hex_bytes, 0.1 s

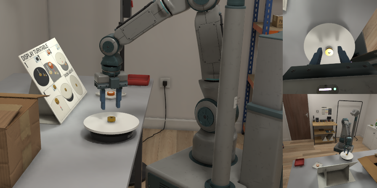R -103 474 1364, -2 100 3, 92 1 40, 46. Base. Camera 580, 1 30 95, 100 -2 0

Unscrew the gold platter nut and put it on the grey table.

7F27F780D7F57E281D94C800800800
